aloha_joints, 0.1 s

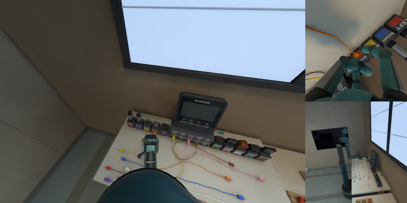R joints 7 -4 115 -1 -111 -8, 442 -38 80, 64 -1 -76, 76 1 64, 38, tips 0 29 107, 22 13 152, -23 13 153. Torso joints 830. Base. Head -8 45. Camera 111 -13 848, 70 -10 -71, -14 -99 0
[0.130, -0.067, 2.001, -0.013, -1.929, -0.139, 0.25, 0.000, 0.029, 0.107, 0.022, 0.013, 0.152, -0.023, 0.013, 0.153, 0.830, 0.000, 0.000, 0.000, -0.145, 0.790]

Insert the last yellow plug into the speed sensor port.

[0.090, -0.081, 2.024, -0.018, -1.938, -0.258, 0.25, 0.000, 0.029, 0.106, 0.022, 0.013, 0.152, -0.022, 0.013, 0.153, 0.830, 0.000, 0.000, 0.000, -0.145, 0.790]
